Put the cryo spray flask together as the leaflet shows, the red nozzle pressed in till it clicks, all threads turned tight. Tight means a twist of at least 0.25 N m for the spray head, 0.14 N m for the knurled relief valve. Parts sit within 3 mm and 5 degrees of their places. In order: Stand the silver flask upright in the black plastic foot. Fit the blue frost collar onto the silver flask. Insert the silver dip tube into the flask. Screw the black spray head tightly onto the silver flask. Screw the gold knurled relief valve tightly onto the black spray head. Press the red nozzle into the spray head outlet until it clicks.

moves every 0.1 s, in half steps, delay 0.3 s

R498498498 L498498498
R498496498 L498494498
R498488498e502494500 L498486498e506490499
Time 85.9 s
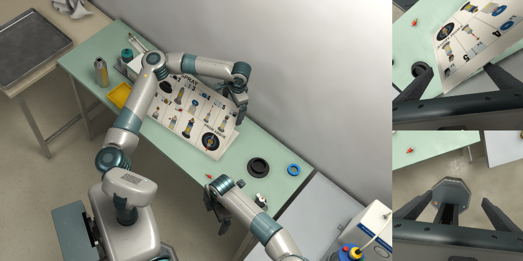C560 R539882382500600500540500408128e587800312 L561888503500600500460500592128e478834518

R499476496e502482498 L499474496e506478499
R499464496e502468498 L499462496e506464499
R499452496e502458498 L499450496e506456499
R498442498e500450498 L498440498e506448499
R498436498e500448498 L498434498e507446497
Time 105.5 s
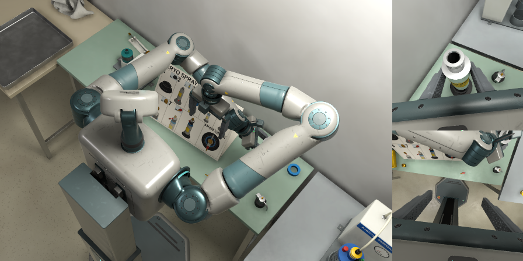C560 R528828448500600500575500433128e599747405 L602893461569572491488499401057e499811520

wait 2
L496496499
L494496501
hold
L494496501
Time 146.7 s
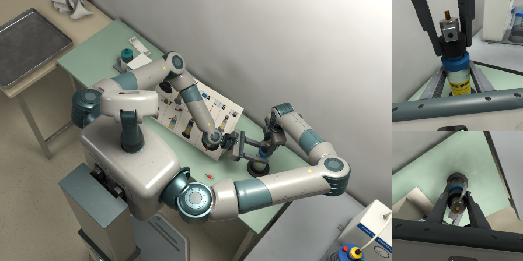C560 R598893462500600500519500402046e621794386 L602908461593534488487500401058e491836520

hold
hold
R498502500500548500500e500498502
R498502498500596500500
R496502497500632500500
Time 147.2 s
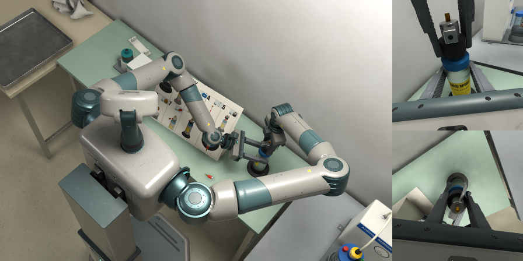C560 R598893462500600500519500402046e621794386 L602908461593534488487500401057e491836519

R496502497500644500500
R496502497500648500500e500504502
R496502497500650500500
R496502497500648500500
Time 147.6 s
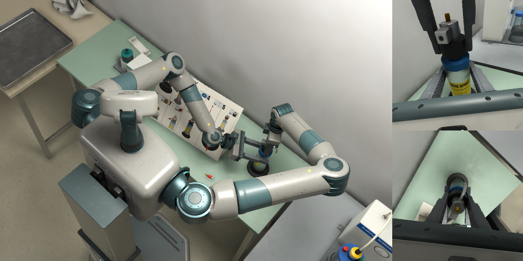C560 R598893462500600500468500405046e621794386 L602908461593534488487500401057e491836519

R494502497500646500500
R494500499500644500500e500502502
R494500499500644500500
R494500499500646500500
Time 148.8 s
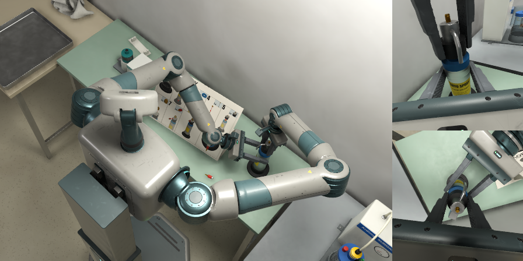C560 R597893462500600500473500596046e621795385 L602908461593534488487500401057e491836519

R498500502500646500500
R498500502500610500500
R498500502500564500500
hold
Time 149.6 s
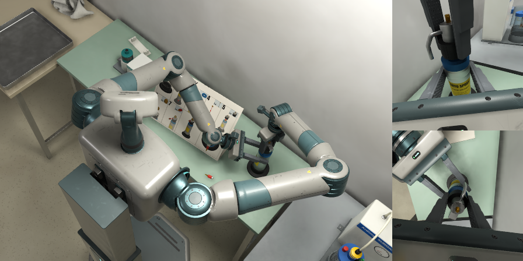C560 R597893462500600500582500558046e621796386 L602908461593534488487500401057e491836520

R496500499500500500540
R496500499500500500540
R498498500500500500529
hold
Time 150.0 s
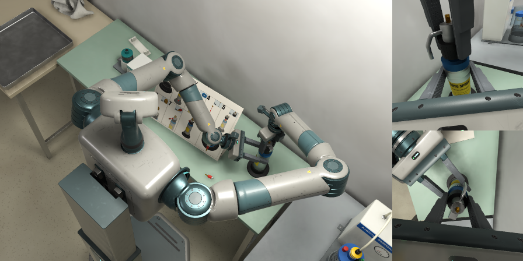C560 R597893462500600500582500557064e621796386 L602908461593534488487500401057e491836520

hold
R496496499500482500500
R496496499500438500500e499498504
R496498499500396500500
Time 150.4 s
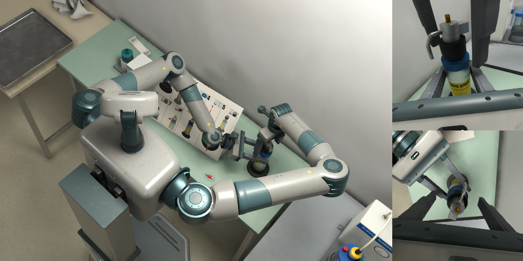C560 R598894462500600500582500557108e621796386 L602908461593534488487500401057e491836520

R496498499500370500500e499498504
R496500499500358500500
R498498500500356500500e500498502
R498498500500354500500
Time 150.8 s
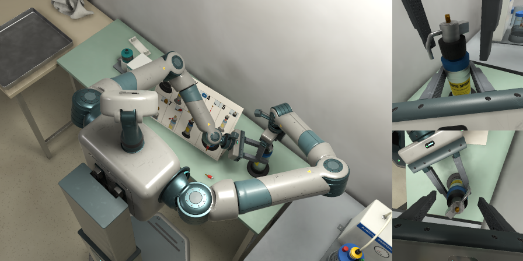C560 R597894462500600500556500583108e621796386 L602908461593534488487500401057e491836520

R498496500502354500500e500496502
R496498499502354500500
R496498499500354500500
R496500499500354500500
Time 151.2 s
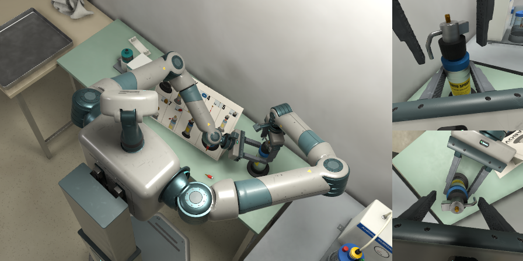C560 R598894462500600500476500597108e621796386 L602908461593534488487500401057e491836519

R498498500500354500500e497498506
R498498500500354500500
R498496500500354500500
R496496499500354500500e499498504
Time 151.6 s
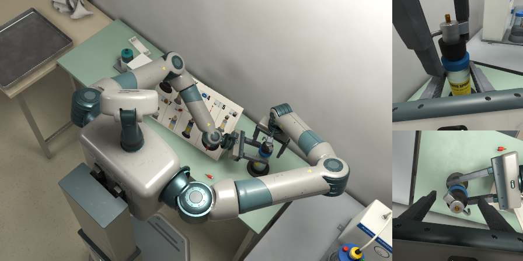C560 R598894462500600500407500537108e621795386 L602908461593534488487500401057e491836519

R496496499502354500500
R496498497502354500500
R498500498500354500500e499502504
R498498498500354500500
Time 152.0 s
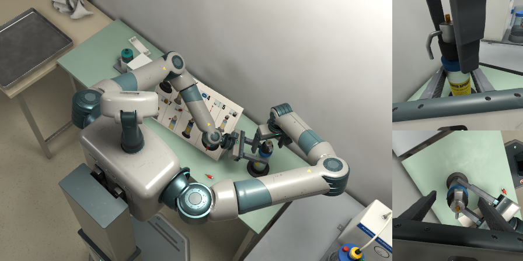C560 R598893462500600500411500455108e621795386 L602908461593534488487500401057e491836520

R498498500500354500500
R496498499500354500500e499500504
R496498499500356498500
R498498500500354498500
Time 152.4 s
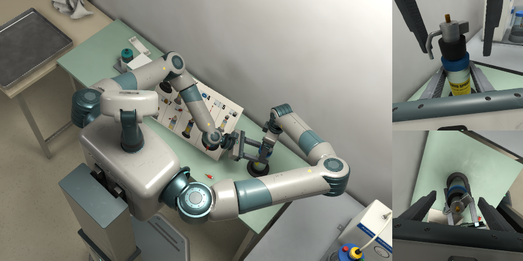C560 R598894462500600500464500407108e621795386 L602908461593534488487500401057e491836519

R498498500500354500500e497496508
R498498500500354500500
R498496500500354500500
R496496499500354500500
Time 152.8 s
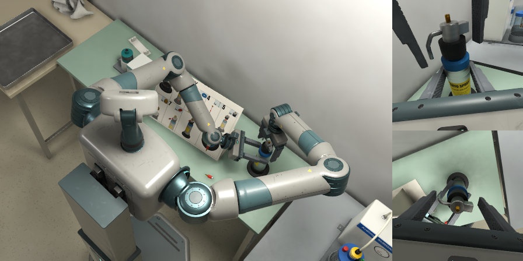C560 R598894462500600500555500417108e621795386 L602908461593535488487500401057e491836519

R496498499500362500500e499498506
R496498499500402500500
R498498500500446498500
hold
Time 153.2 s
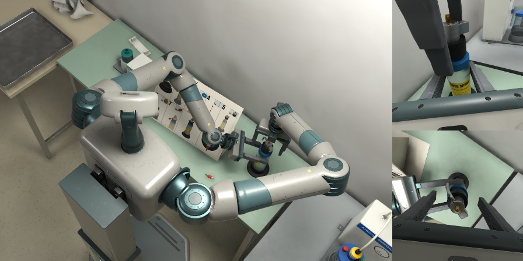C560 R598894462499600500599501485108e621795386 L602908461593534488487500401057e491836520

hold
hold
hold
R496498499500500500460
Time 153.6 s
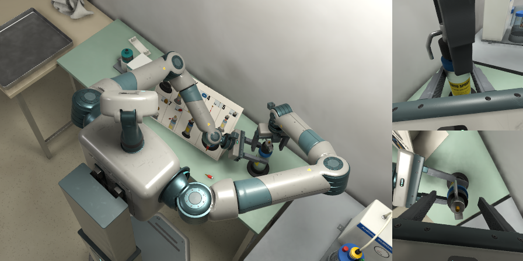C560 R598894462500600500600500508108e620794386 L602908461593535488487500401057e491836520

R496498499500500500460
R496498499500500500460
R498496500500500500460
R498496500500500500465
hold
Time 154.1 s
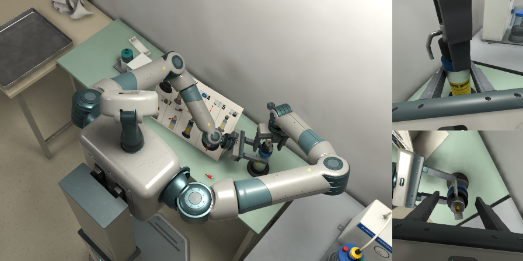C560 R598894462500600500600500509078e620794386 L602908461593535488487500401057e491836520

hold
hold
R498498500500526500500
R498498500500570500500
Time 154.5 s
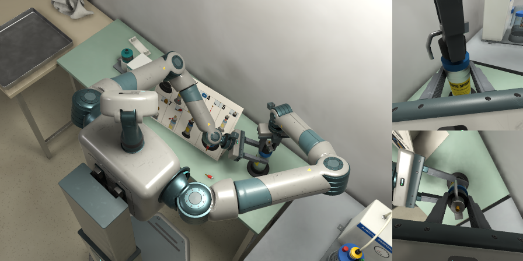C560 R598894462500600500600500509046e620794386 L602908461593535488487500401057e491836520

R498498500500612500500
R498498500500634500500e499506504
R498498500500642500500
R498498500500646500500
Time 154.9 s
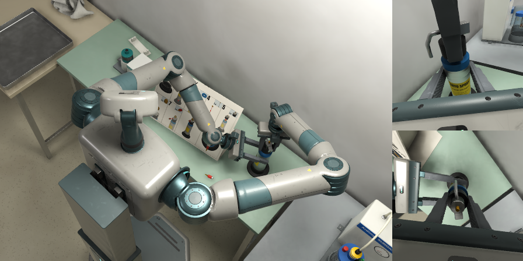C560 R598894462500600500597500477046e621794386 L602908461593535488487500401057e491836520

R496498499500646500500e499502504
R496498499500646500500
R496498499498646500500
R498498500498646500500e499504506
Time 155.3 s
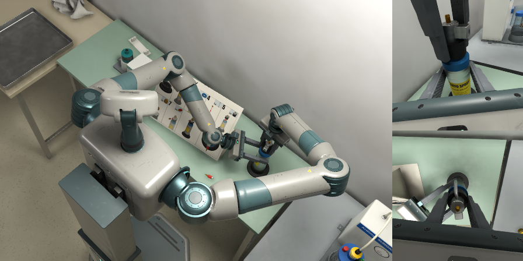C560 R598894462500600500558500419046e621795386 L602908461593535488487500401057e491836519

R498498500500646500500
R498498500500646500500e497500506
R498498500500648500500
R496498499500648500500
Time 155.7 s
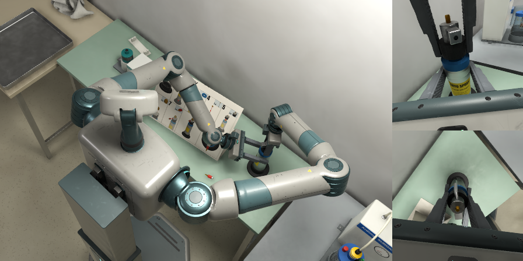C560 R598894462500600500478500402046e621795386 L602908461593535488487500401057e491836519

R496498499500646500500e499500504
R498498500500646500500
R498498500500646500500
R498498500500646500500
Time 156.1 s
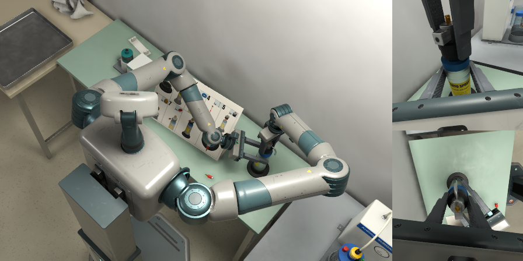C560 R598894462500600500408500462046e621795386 L602908461593535488487500401057e491836520

R496498497500646500500e500504502
R496498499500646500500
R496498499500646500500
R496498499500646500500e500500502
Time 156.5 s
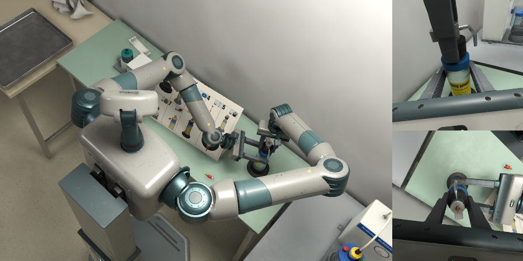C560 R598894462500600500406500533046e621796386 L602908461593535488487500401057e491836519

R496498499500646500500
R496498499500646500500
R496498499500648500500e499506504
R498498500500648500500
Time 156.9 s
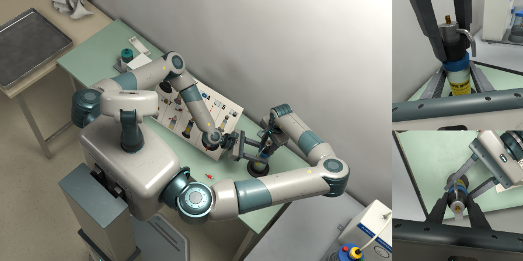C560 R598894462500600500462500593046e621796386 L602908461593534488487500401057e491836520

R498498500500646500500e500502502
R496498499500632500500
R496498499500590500500
hold
